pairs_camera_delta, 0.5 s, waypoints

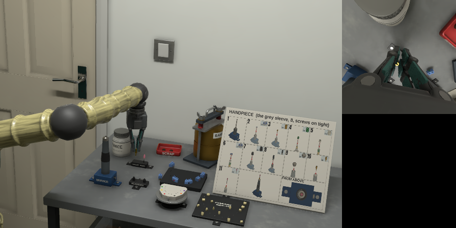R -148 133 2018, -5 94 33, 98 -1 18, 8. Base. Camera 896, 5 -94 -34

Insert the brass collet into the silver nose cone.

position x=-3 y=-75 z=-45 rotation rx=-2.4 ry=+31.9 rz=+11.7 grip=-8 | base forward=+0 left=+0 turn_left=+0.0
